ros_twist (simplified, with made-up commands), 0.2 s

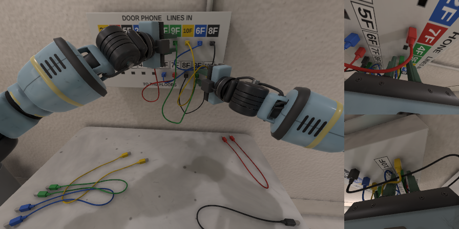R 752 -73 1061, 89 46 1, 1 0 -100, 28. L 757 20 1165, 84 -54 0, 0 0 100, 28. Base. Head 2 31. Camera 241 3 1205, 86 3 -51, 3 -100 0

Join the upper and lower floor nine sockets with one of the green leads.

right_twist: {linear: {x: 0.000, y: 0.000, z: 0.000}, angular: {x: 0.00, y: 0.00, z: 0.00}}
right_gripper: {position: 0.028}
left_twist: {linear: {x: 0.000, y: 0.000, z: 0.000}, angular: {x: 0.00, y: 0.00, z: 0.00}}
left_gripper: {position: 0.028}
cmd_vel: {linear: {x: -0.002, y: 0.000}, angular: {z: 0.00}}
head: {pan: 0.00, tilt: 0.00}
